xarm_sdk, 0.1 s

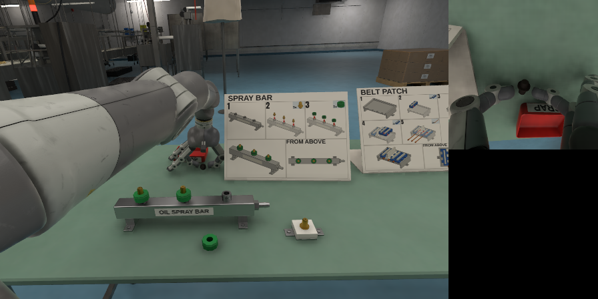R 804 320 6, 7 15 -99, -51 85 9, 30, tips 0 -28 158, 30 120 161, 0 26 160, -30 125 157. Base. Camera 136 -179 458, 78 47 -42, 50 -86 -4
arm.set_servo_cartesian([803.6, 319.6, 6.1, 174.9, 7.8, -149.8])
arm.set_gripper_position(168)
arm.move_thumb(0.0, -27.8, 157.7)
arm.move_index(30.3, 119.7, 161.4)
arm.move_middle(0.0, 25.7, 159.9)
arm.move_ring(-30.3, 124.9, 156.7)
base.move(0.0, 0.0, 0.0)

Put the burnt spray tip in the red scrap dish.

arm.set_servo_cartesian([803.5, 319.8, 4.9, 174.8, 7.8, -149.8])
arm.set_gripper_position(121)
arm.move_thumb(0.0, -24.0, 158.0)
arm.move_index(30.3, 125.0, 156.4)
arm.move_middle(0.0, 20.7, 159.9)
